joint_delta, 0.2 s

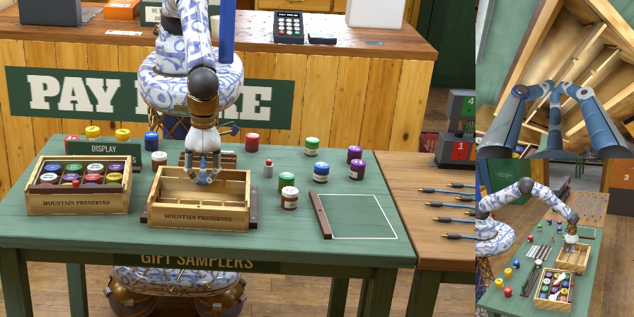R joints -11 55 3 78 -1 48 10, 602 125 71, -2 2 -100, 100 7 -1, 0, tips 0 -9 146, 4 5 145, -6 4 145. Torso joints 590. Base. Camera 1914 210 760, -90 0 -43, -2 100 4

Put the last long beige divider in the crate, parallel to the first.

R499521499495500485500531t500526482i472481472m528483475 B500500500
